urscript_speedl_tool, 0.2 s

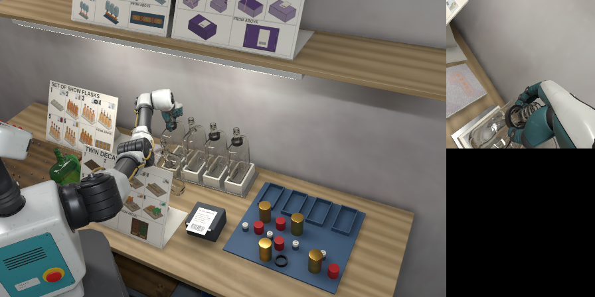R -303 1092 1461, 0 100 0, 5 0 100, 38, tips 15 19 124, 23 72 125, 7 72 126, -10 43 56, -22 42 51. Base. Camera 1328, -5 65 76, 100 8 0

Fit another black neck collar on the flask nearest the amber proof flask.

speedl(in_tool([0.000, -0.001, 0.003, 0.00, 0.00, 0.00]), a=5)
rq_move(193)
set_thumb([0.000, 0.000, 0.000])
set_index([0.000, 0.000, 0.000])
set_middle([0.000, 0.000, 0.000])
set_ring([0.000, 0.000, 0.000])
set_little([0.000, 0.000, 0.000])
set_base([0.000, 0.000, 0.00])
